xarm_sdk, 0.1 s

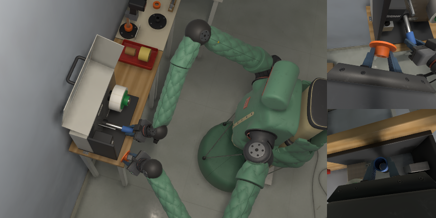R 734 245 59, 74 -4 -67, 5 100 0, 31. L 690 408 136, 61 -26 -74, -39 -92 0, 37. Base. Camera 538 778 1768, 3 -38 -93, -97 -22 6
right.set_servo_cartesian([733.7, 244.9, 58.5, -179.6, 48.2, 177.3])
right.set_gripper_position(239)
left.set_servo_cartesian([690.3, 408.4, 135.9, 180.0, -41.9, -23.1])
left.set_gripper_position(284)
base.move(0.0, 0.0, 0.0)

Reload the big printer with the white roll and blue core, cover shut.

right.set_servo_cartesian([751.6, 243.8, 58.5, -179.7, 48.1, 177.1])
right.set_gripper_position(199)
left.set_servo_cartesian([690.0, 408.5, 136.2, 180.0, -41.9, -23.1])
left.set_gripper_position(207)
